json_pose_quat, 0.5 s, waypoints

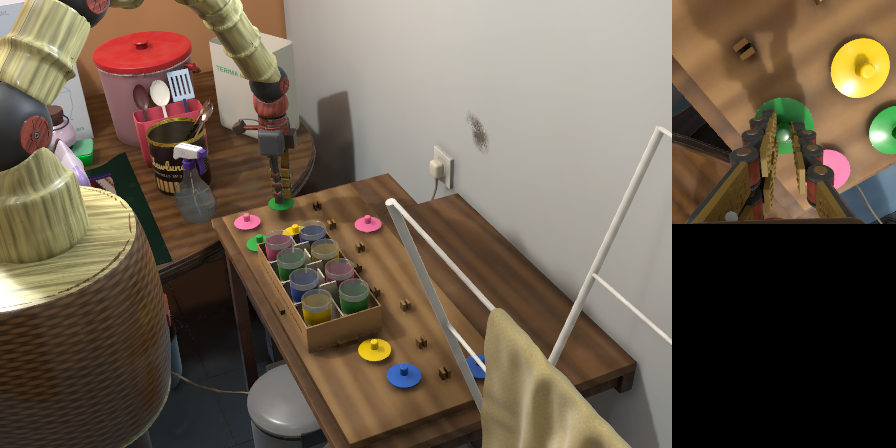R 487 496 80, 0 1 -100, -42 -91 0, 13. Base. Camera 253 -1131 1085, 18 81 -56, 97 -25 -5
{"arm": {"position": [0.487, 0.496, 0.080], "rotation": [0.002, -0.977, 0.215, 0.002], "gripper": 0.013}, "base": [0.000, 0.000, 0.000]}

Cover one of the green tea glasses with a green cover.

{"arm": {"position": [0.506, 0.353, 0.155], "rotation": [0.002, -0.977, 0.215, 0.003], "gripper": 0.009}}
